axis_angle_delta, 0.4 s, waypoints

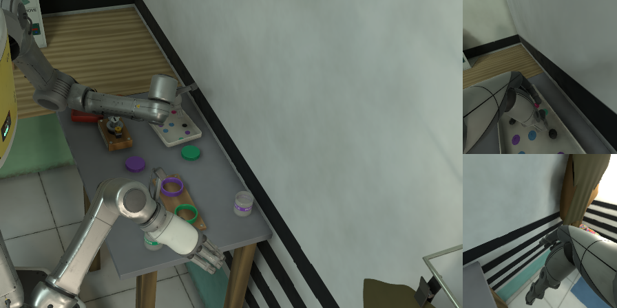R 570 -241 1014, 32 38 -87, 77 -64 0, 104, tips 9 -10 133, 25 112 135, 7 113 135, -11 113 131. L 540 462 830, 36 10 -93, 27 -96 0, 6, tips 17 -35 122, 18 -67 124, 7 -47 80, -11 -44 71. Camera 455 -1177 2162, 12 73 -67, 99 -6 12

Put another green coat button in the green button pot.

right position: 0.1 0.0 0.0
left position: 0.6 0.2 -2.0; rotation: 0.25 -0.75 0.61 3.7; thumb: 0.0 0.0 0.0; index: 0.0 0.0 0.0; middle: 0.0 0.0 0.0; ring: 0.0 0.0 0.0
